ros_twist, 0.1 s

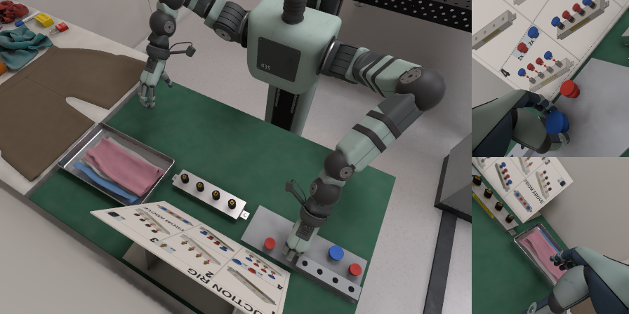R 430 -247 176, -1 0 -100, 100 1 -1, 81, tips 12 -11 103, 18 88 105, 4 90 105, -11 90 102. L 590 295 30, 0 1 -100, -100 -2 0, 34, tips 12 -15 104, 20 -62 106, 5 -63 105, -8 -34 55. Base. Camera 832 267 802, -45 -27 -85, -51 86 -1

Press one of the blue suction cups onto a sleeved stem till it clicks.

right_twist: {linear: {x: 0.000, y: 0.000, z: 0.000}, angular: {x: 0.00, y: 0.00, z: 0.00}}
right_gripper: {position: 0.081}
right_thumb: {thumb_x: 0.000, thumb_y: 0.000, thumb_z: 0.000}
right_index: {index_x: 0.000, index_y: 0.000, index_z: 0.000}
right_middle: {middle_x: 0.000, middle_y: 0.000, middle_z: 0.000}
right_ring: {ring_x: 0.000, ring_y: 0.000, ring_z: 0.000}
left_twist: {linear: {x: 0.000, y: 0.000, z: 0.000}, angular: {x: 0.00, y: 0.00, z: 0.00}}
left_gripper: {position: 0.019}
left_thumb: {thumb_x: 0.000, thumb_y: 0.000, thumb_z: 0.000}
left_index: {index_x: 0.000, index_y: -0.016, index_z: 0.000}
left_middle: {middle_x: 0.000, middle_y: -0.022, middle_z: 0.002}
left_ring: {ring_x: 0.000, ring_y: 0.000, ring_z: 0.000}
cmd_vel: {linear: {x: 0.000, y: 0.000}, angular: {z: 0.00}}
